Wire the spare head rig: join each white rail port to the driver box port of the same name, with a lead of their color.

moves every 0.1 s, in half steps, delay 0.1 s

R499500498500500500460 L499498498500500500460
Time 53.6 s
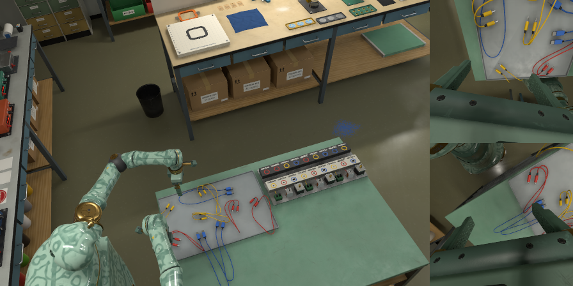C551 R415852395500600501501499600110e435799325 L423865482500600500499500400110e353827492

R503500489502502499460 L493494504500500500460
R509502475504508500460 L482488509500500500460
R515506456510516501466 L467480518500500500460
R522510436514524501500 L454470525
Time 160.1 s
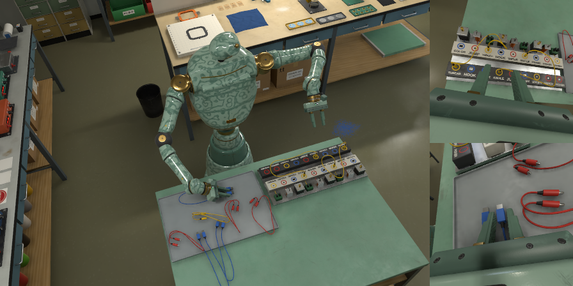C551 R479911492582557510512500401021e399849542 L604855554514571431402500480040e615815662

R501508502
R498508501
hold
R496508502502500504479
R498504501
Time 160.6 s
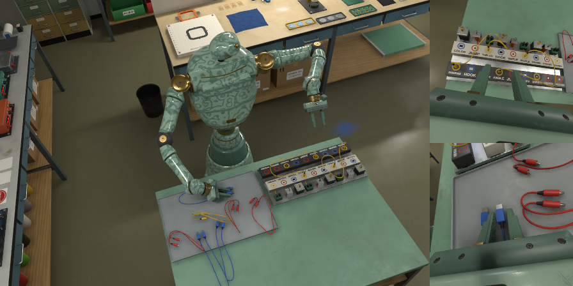C551 R479911492582556510512500401021e400850542 L604855554514571431402500480040e615815662

R498502501
R498500501
hold
hold
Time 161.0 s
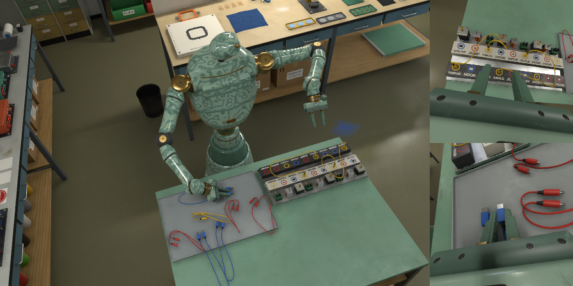C551 R479911492582557510512500401014e400850542 L604855554514571431402500480040e615815662

hold
hold
R498492501
R498482501
R500468500
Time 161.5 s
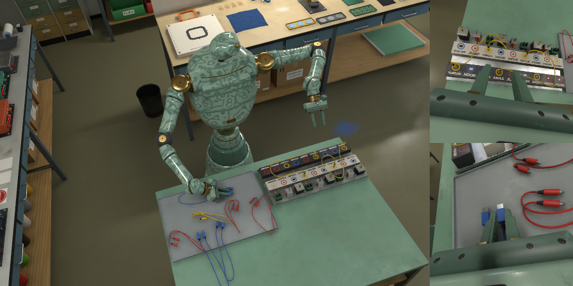C551 R479910492581557510512501401014e399849542 L604855554514571431402500480040e615815662

R501458502
R499446503497498499500
R498436501492498502500e470458496
R496430500480496506500e464448497
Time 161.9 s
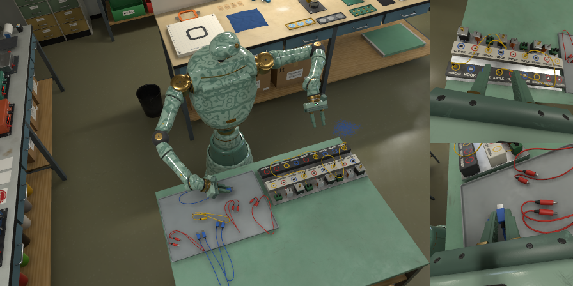C551 R479901492581558510513499401014e396845542 L604855554514571431402500480040e615815662

R496422500467492511500
R495414498450488518500
R494404497439484522500
R492392498433480527500
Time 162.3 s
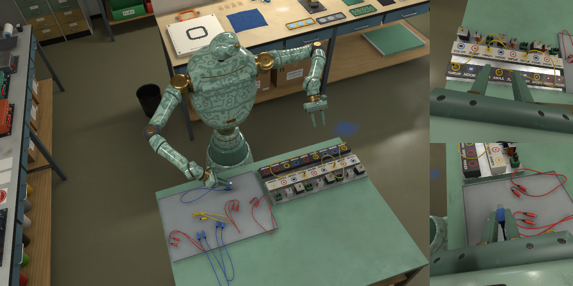C551 R478884492575566497520473406014e387833542 L604855554514571431402500480040e615815662

R491382496434478533500
R491372496435476540500
R491368496439474542500
R489362497441472546500
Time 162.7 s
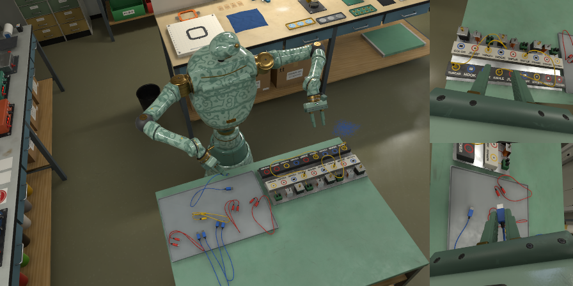C551 R477859491560576474545442432014e382814542 L604855554514571431402500480040e615815662

R488360495443472551500e523394508
R486358496447472554500
R485358497452474558500
R475358495455474560500
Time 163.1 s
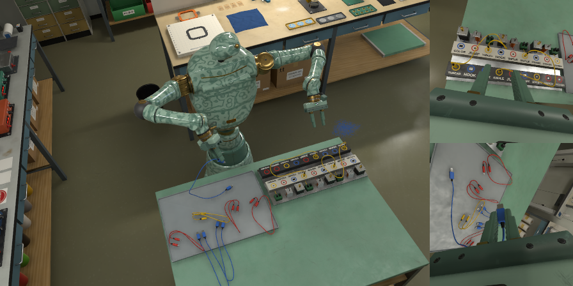C551 R474829490540579453576443468014e386794544 L604855554514571431402500480040e615815662

R464364492460474565500
R449376489466476564500
R436386487472482563500
R424396486478496553500
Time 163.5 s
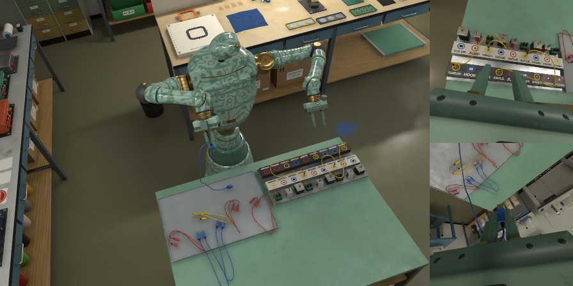C551 R466802488515575436597477496014e392774552 L604855554514571431402500480040e615815662

R420406486485510540500
R415412485489526526500
R407416484491536514500e511466528
R397424483490542507500e503482519
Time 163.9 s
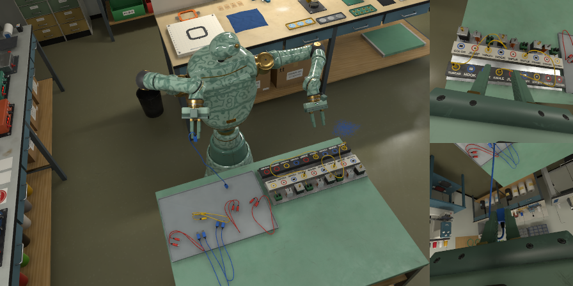C551 R449783485490568428599501487014e394762561 L604855554514571431402500480040e615815662

R390434482489542506500e497492511
R387446479489542506500e495494512
R389456480488540504500
R395470482487538505500
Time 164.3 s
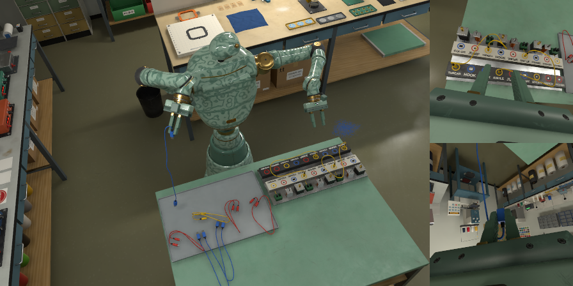C551 R426770481466562429591502459014e393760564 L604855554514571431402500480040e615815662

R405476483487532505500
R416482484491524505500
R429486486495516503500
R439488488496510502500
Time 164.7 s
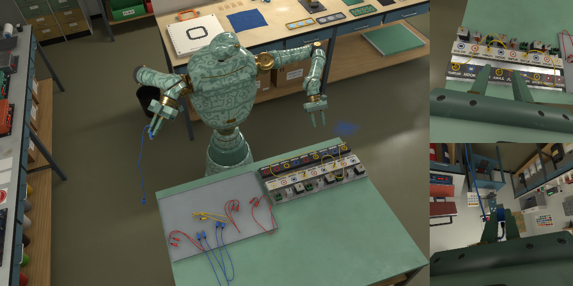C551 R407765478451555433581501441014e391759567 L604855554514571431402500480040e615815662

R445488491496506502500
R452490492498506501500
R460492494498506501500
R478494496
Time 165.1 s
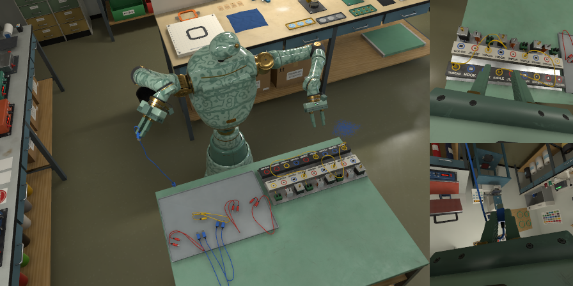C551 R396763476447554435578500437014e388760567 L604855554514571431402500480040e615815662

hold
hold
hold
hold
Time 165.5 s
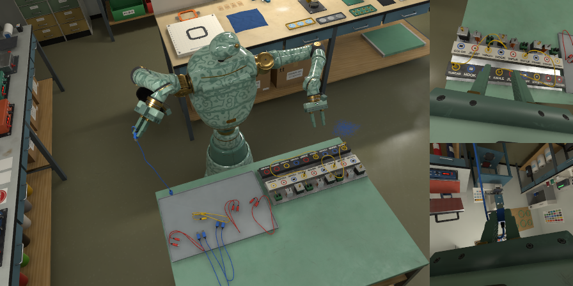C551 R394763475446553435577501436014e387761567 L604855554514571431402500480040e615815662

hold
hold
hold
hold
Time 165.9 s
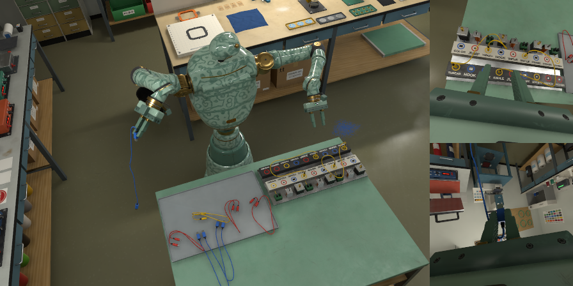C551 R394763475446553435577501436014e387761567 L604855554514571431402500480040e615815662

hold
hold
hold
hold
